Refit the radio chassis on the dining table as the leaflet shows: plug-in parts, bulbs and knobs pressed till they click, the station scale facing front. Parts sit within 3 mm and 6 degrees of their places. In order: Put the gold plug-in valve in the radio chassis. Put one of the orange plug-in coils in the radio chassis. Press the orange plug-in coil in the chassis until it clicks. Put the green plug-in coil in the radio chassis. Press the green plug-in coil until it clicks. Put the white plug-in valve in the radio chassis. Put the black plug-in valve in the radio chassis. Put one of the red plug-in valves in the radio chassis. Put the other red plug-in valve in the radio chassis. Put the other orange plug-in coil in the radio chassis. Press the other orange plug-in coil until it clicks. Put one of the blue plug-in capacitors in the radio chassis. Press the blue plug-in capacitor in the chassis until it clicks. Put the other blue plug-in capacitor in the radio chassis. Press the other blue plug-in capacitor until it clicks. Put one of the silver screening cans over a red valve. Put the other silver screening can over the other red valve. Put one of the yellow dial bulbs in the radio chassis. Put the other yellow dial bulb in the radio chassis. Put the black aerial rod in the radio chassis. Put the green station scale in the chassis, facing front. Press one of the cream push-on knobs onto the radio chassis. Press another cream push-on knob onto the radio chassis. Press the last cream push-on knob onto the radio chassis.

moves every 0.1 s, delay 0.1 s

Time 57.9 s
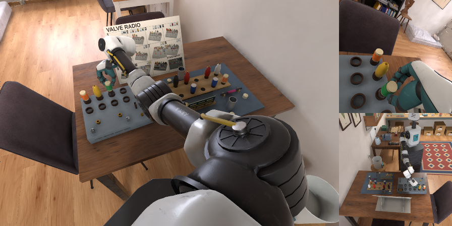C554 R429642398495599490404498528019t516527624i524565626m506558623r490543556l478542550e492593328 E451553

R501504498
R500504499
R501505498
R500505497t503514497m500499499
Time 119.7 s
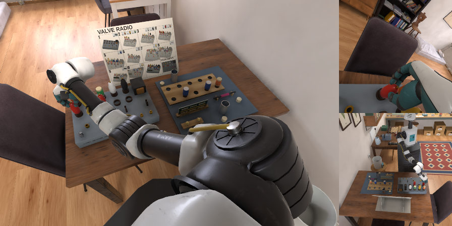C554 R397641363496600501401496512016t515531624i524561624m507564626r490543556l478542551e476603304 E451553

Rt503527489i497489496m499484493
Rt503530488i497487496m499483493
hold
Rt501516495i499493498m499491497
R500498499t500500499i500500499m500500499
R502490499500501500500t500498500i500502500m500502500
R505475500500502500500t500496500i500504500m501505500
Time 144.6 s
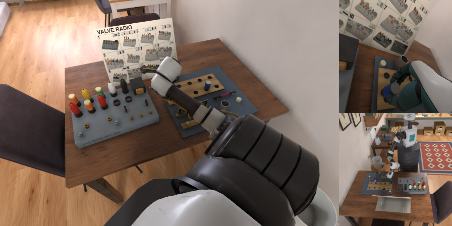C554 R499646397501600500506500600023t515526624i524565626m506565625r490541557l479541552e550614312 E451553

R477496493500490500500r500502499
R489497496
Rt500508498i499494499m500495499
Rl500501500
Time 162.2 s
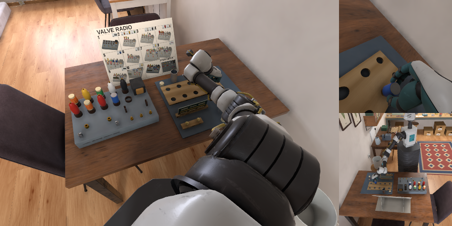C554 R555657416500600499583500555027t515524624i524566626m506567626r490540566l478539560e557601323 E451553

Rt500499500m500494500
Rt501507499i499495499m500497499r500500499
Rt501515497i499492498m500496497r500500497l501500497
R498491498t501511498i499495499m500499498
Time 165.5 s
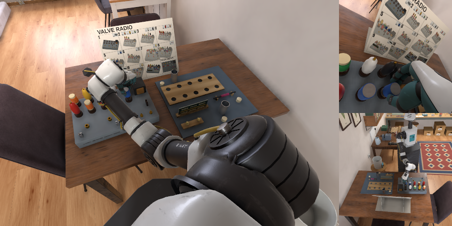C554 R451643387500600500512500599023t515526624i524564626m506565625r490542556l478542551e496618302 E451553

hold
R501498498
hold
hold
R501498499
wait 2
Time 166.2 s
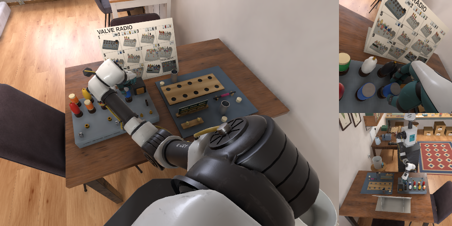C554 R452643387500600500512500599023t515526624i524564626m506565625r490542556l478542551e496618302 E451553

R500498500498500502500
R500498502496500503500
R500499502
R500501500
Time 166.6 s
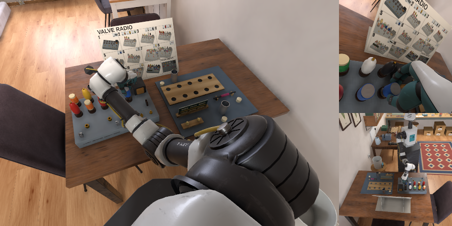C554 R452643388498600497512504599023t515526624i524564626m506565625r490542556l478542551e497618303 E451553

R500502498
R500503498
R500504498
R500505499t501518495i498489497m500493498r499501500
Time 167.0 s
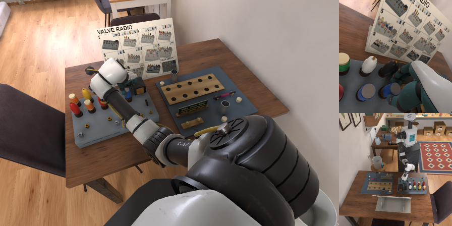C554 R452644388498600496512504599023t515526624i524564626m506565625r490542556l478542551e497618303 E451553

hold
hold
hold
Rt501514497i499492498m500494498
Rt500505499i500497499m500498499
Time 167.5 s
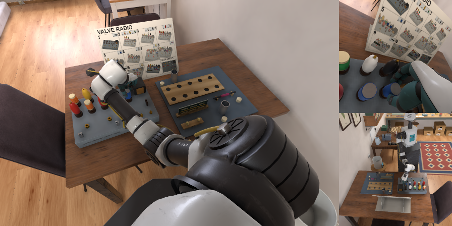C554 R452646388498600496512504599023t514526624i524564626m506565626r489543556l478542551e497618303 E451553

R500499499t500499500i500501500m500501500
Rt500497500i500503500m500503500
Rt500495500i499505500m500505500
Rt501495500i499508500m500506500r500498503l501498504
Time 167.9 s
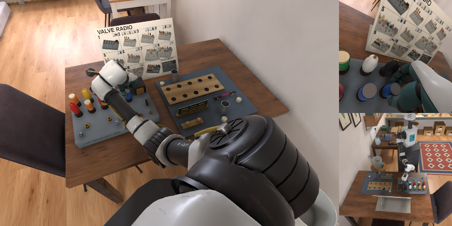C554 R452646388498600496512504599028t514523624i524567626m506568626r489543556l478542551e497618303 E451553

Rt501497500i500505500r501497504l500499503
Rt501500500r500498506l501498505
Rl500500503
R500496498r500500502l500500503
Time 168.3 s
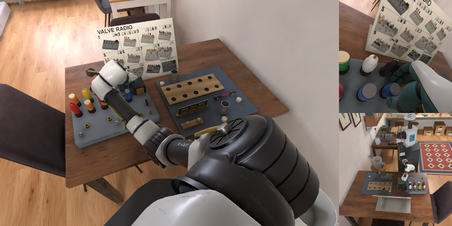C554 R452646388498600496512504599037t515520624i524573626m506573626r490540562l478540555e497618303 E451553

R500494498t500501500r500500502l500500502
R500490498r500500502
R500486499r500500502l501500501
R500484499r500500502l501500501
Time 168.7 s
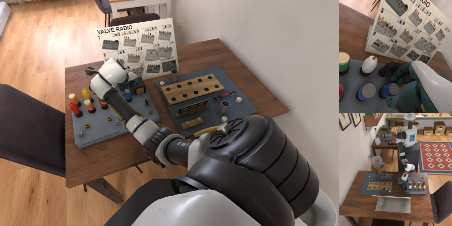C554 R452644388498600496512504599036t515521624i524573626m506573626r490540564l478540558e497618303 E451553

R500485499
Rl500499501
R500495499
hold
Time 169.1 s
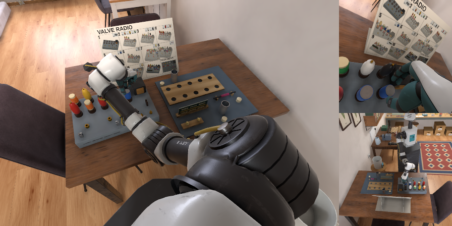C554 R452640388498600496512504599036t515521624i524573626m506573626r490540566l479539559e496617304 E451553

hold
hold
R500499497t500505500i500493500m500494500
R499500497
R499500497t500505500i500493499m500494499
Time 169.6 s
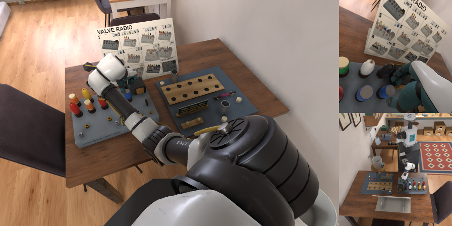C554 R452640387498600496512504599030t515524624i524569626m506570626r490540566l478539559e496617304 E451553

R499499498t500504500i500493499m500494499
R500499498t500504500i500494500m500495500
Rt500504500i500495500m500496500
R500500499t500504500i500495500m500496500
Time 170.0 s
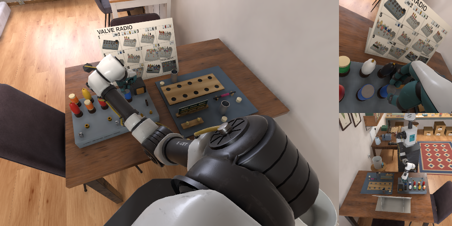C554 R451641387498600496512504599017t515529624i524561626m506563625r490540566l478539559e496617304 E451553

Rt500505500i500494500m500495500
Rt500505500i500495500m500495500
R500499498t500505500i500494500m500495500
R500502498t500505500m500495500
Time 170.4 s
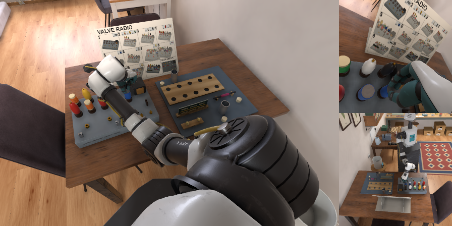C554 R451641387498600496512504599006t515534625i524554626m506557625r490540566l478539559e496617304 E451553

R501507498t500505500m500495500
R502516497t500505500m500496500
R502523495t500504500m501500500
R502525494t500508497i499498499m500498499
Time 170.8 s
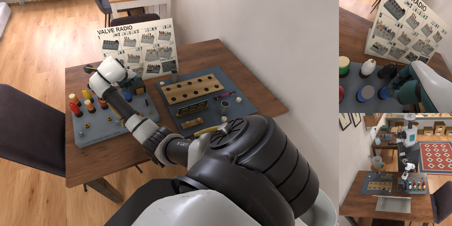C554 R451642388497600498512502599000t515539625i524550625m506551625r490540566l478539559e496617304 E451553

Rt501515494i498492497m499493497r500500497l501501498
R499500502499500499500t502522490i497488495m499489495
R499500501499500499500r500500497l501500497
R498500500r500500497l501500498
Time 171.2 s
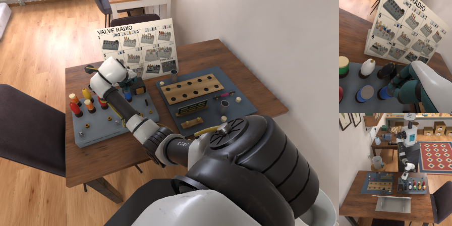C554 R451642389496600499512501599000t515544623i524549625m506549624r490540564l479540558e497618305 E451553

Rl500500498
Rr500500497l500500498
R500498496499500500500i496491496r500500497l500500498
R500495494497500499500t501513494i497494497m499495497l500501498
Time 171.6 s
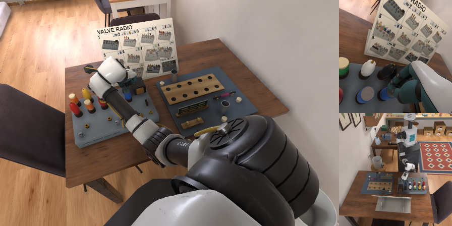C554 R451642388496600499512501599000t516544623i525549625m507549624r490540560l479539555e497618303 E451553

R500493494t500504498i498498499m499500500r500501497l500501498
R500493496498499500500t500500499i499500500m499502501l500501498
Rr500502499l500501499
R500496499500500500500t501501499r500502501l500500501
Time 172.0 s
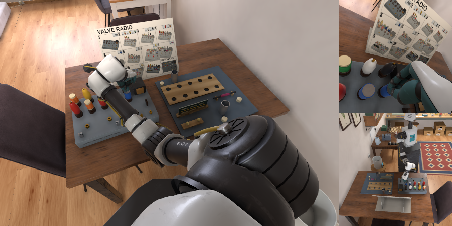C554 R451640387497600496511505599000t515542623i524551626m506550625r490541557l478541552e496617303 E451553

Rr500501502
R500498498r500500502l501499502
hold
R501498499r500500501
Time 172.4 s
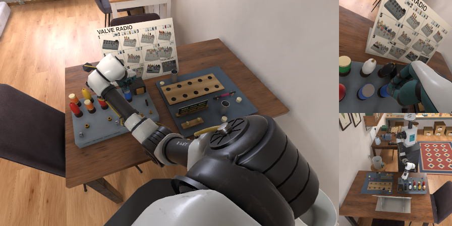C554 R451640387497600496511505599000t516542623i524551626m506550625r490542559l479540554e496617304 E451553

R505493503t500496501i501504501m500505501r500500502l500500501
R511487508t500483502i502518502m501518502r499500503l500499502
R522488517t500473502i501526501m500528501r499501504l501498503
R532496526501500499500t500476500i501524499m500524499r500500502l501498503
